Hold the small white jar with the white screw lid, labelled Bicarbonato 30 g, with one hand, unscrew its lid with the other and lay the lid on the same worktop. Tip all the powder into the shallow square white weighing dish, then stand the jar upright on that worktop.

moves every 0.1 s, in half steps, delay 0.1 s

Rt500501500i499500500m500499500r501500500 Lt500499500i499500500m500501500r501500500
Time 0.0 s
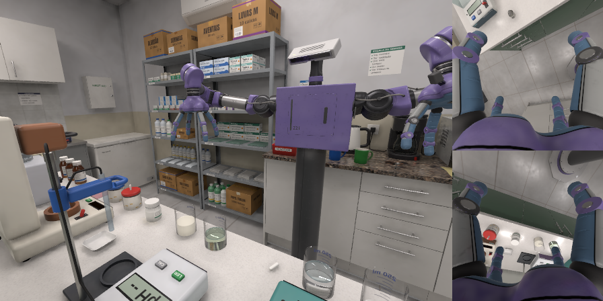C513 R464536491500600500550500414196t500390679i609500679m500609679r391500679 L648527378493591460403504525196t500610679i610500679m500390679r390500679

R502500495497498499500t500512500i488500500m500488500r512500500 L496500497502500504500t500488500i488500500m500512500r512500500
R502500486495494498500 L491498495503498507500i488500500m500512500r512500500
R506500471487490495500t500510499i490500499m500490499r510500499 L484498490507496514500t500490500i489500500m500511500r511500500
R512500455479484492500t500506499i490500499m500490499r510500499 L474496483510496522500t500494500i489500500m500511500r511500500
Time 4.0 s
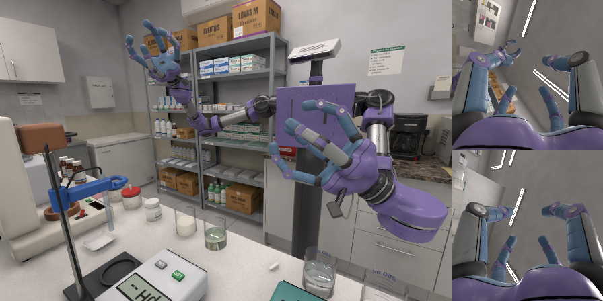C513 R437447431479444420495419558085t500447679i552500679m500552679r448500679 L537513361425442534475477406089t500554679i554500679m500446679r446500679

R402530518489526454500
R397554516496528449500
R397574516498528445500
R406596512504528443500
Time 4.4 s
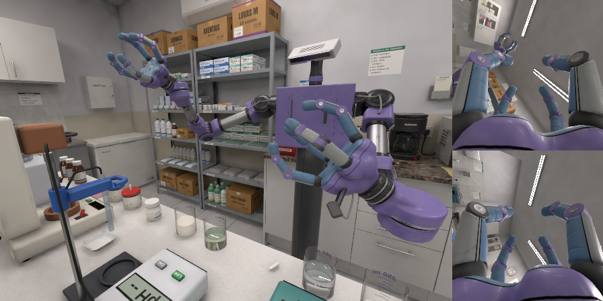C513 R415455434448452430480427565085t500447679i552500679m500552679r448500679 L537513361425443534475477406089t500554679i554500679m500446679r446500679

R418612508509526440500
R436624506516524441500
R454634502519520442500
R475640499524514444500
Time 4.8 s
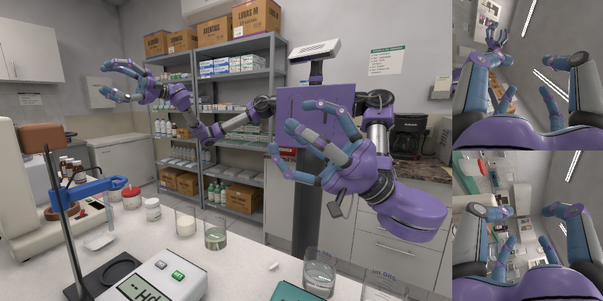C513 R399480436422484439463434565085t500447679i552500679m500552679r448500679 L537513361425442534475477406089t500554679i554500679m500446679r446500679

R491642495528510447500
R512638497533506449500
R528636493536502450500
R545632496540496454500
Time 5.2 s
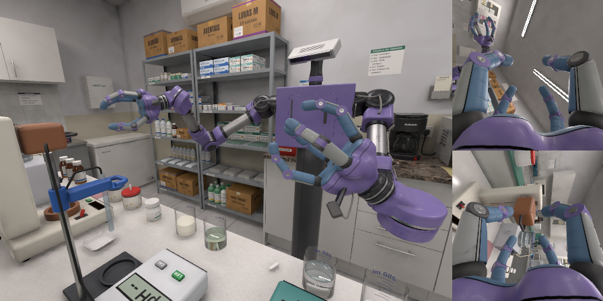C513 R398511436421526445442439554085t500447679i552500679m500552679r448500679 L537513361425442534475477406089t500554679i554500679m500446679r446500679

R556628497543490455500
R570620502546484458500
R580612504550478461500
R585598506552472466500
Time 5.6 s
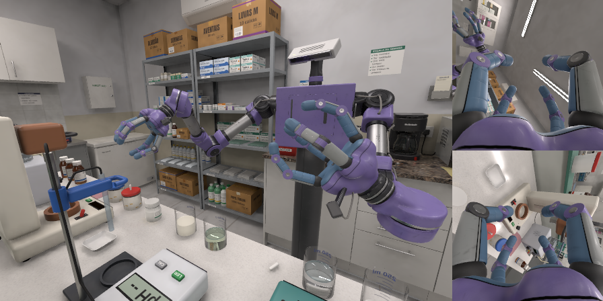C513 R412539436439564453421446530085t500447679i552500679m500552679r448500679 L537513361425442534475477406089t500554679i554500679m500446679r446500679

R583588507552466471500
R563582503549466472500
R537578498544472472500
R512574488537480471500
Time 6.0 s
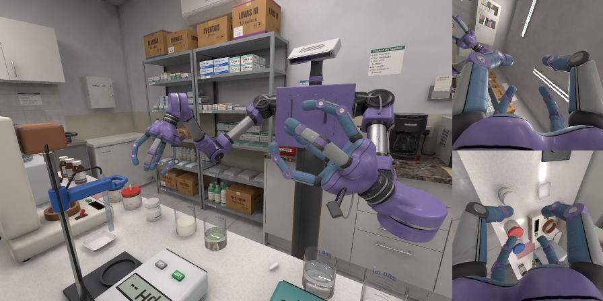C513 R428559437464588469409460493085t500447679i552500679m500552679r448500679 L537513361425442534475477406089t500554679i554500679m500446679r446500679

R496570482529488473500
R491556482521496479500
R496540487515500484500
R499518494
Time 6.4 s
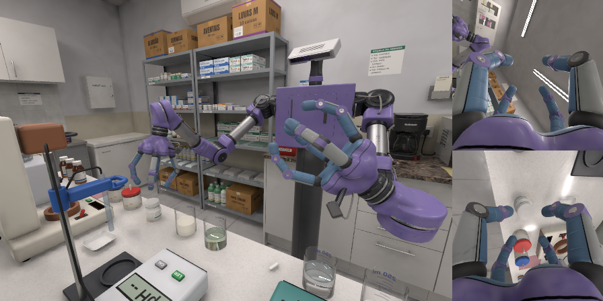C513 R429572435482597484404479479085t500447679i552500679m500552679r448500679 L537513361425442534475478406089t500554679i554500679m500446679r446500679

R499506498
hold
hold
R495508498503500496500t500506500i494500500m500495500r506500500
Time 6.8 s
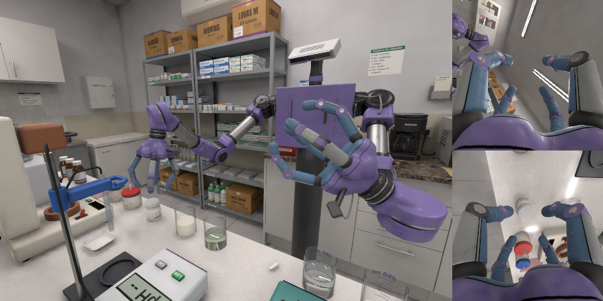C513 R429574434484598486404482479085t500447679i552500679m500552679r448500679 L537513361425442534475477406089t500554679i554500679m500446679r446500679

R490520494507502492500
R488532488511504486500t500506500i494500500m500495500r506500500
R489540487514504482500t500506500i494500500m500495500r506500500
R495544489515506484500t500506500i494500500m500495500r506500500
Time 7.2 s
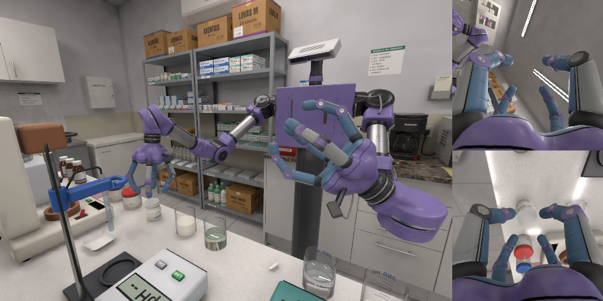C513 R427579433492599492402490480073t500454679i546500679m500547679r454500679 L537513361425442534475477406089t500554679i554500679m500446679r446500679

R499544489514508487500t500506500i494500500m500495500r506500500
R499540494507512492500t500506500i494500500m500495500r506500500
R499534498501516497500t500506500i494500500m500495500r506500500
R501524502500514500500t500506500i494500500m500495500r506500500
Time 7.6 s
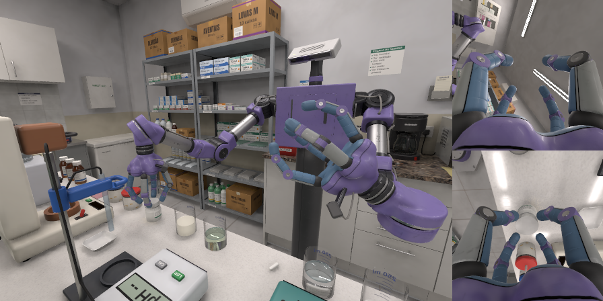C513 R427588431501600500401501487059t500462679i539500679m500541679r461500679 L537513361425442534475478406089t500554679i554500679m500446679r446500679

R500514500501508502500t500506500i494500500m500495500r506500500
R500508500t500506500i494500500m500495500r501500500
Rt500500499i499500499m500495500
Rt500506497i491500496m500493497r509500496
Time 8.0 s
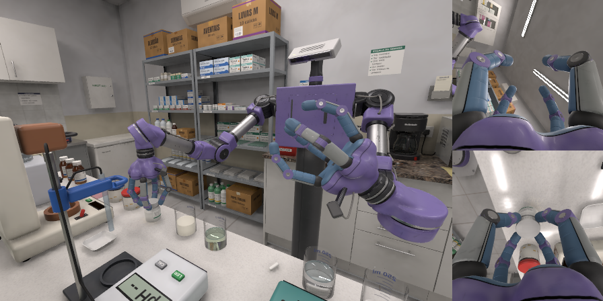C513 R427590431500600500400500492049t500468680i534500680m500536679r464500680 L537513361425442534475477406089t500554679i554500679m500446679r446500679

Rt500514493i479499490m500481491r523499490
Rt500523489i468500483m500470484r533500483
Rt500524488i466500481m500468482r535499481
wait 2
R500486500495498504500m500468483r534499482
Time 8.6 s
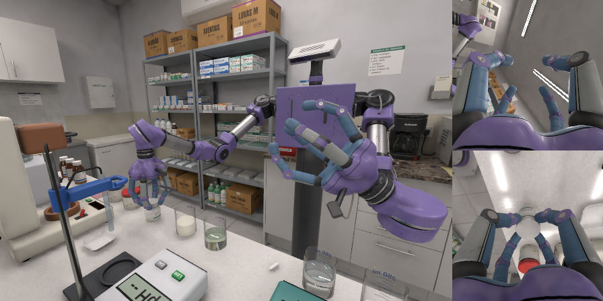C513 R427590431500600500400500492046t500469678i533500678m500535678r467500679 L537513361425442534475477406089t500554679i554500679m500446679r446500679

R501468497492494506500
R508444485486492507500
R520426468481492507500
R537416447476496500500
